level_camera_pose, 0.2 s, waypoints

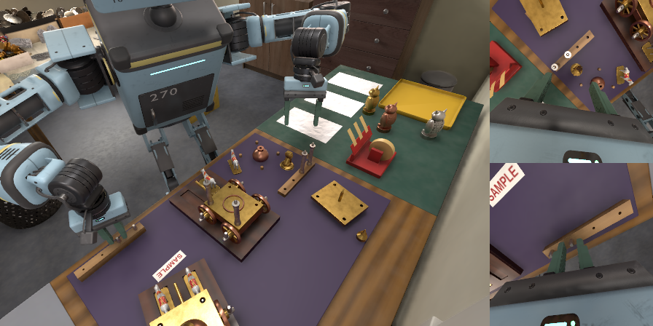R -342 585 344, 0 100 0, -87 0 -49, 22. L 149 456 633, -3 97 -26, -100 0 9, 72. Base. Camera 1399, -2 70 71, 100 3 0
R414646336500600500413500451022 L537614408497597474400500509072 B500500500

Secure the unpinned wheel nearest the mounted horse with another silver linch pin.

R414648336500600500413500451022
